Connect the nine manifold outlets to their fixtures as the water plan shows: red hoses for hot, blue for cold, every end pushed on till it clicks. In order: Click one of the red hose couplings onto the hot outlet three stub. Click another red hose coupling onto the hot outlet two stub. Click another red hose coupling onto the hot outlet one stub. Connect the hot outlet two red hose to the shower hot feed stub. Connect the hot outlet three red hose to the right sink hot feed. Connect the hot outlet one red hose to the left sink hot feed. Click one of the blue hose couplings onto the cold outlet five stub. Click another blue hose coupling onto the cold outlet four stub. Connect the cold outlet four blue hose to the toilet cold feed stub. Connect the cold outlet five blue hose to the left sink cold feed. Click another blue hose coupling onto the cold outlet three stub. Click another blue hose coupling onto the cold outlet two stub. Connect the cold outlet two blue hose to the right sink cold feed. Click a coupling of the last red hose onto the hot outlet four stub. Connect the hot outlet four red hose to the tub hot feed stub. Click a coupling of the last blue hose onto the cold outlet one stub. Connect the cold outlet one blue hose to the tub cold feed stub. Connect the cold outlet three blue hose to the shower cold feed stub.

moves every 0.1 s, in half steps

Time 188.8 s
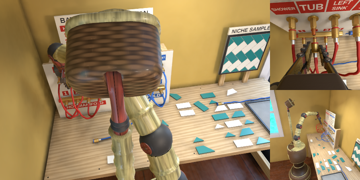C539 R406680495494592538599500515022e488608396

R502494499
hold
R501494504
R498494514
R498494522500498500500
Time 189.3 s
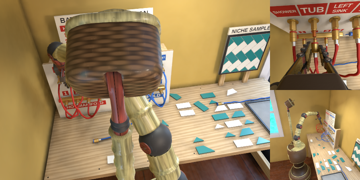C539 R405680496494592538599500515022e487608397

R498496524
R501494521
R500494515502500501500
R501494511
R502496507
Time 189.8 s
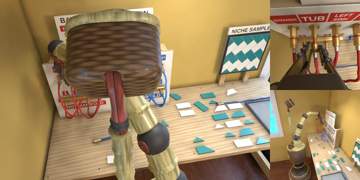C539 R405680501494592539599500516022e485610401

R503496505
hold
R502494501
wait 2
R501494502
R502494507
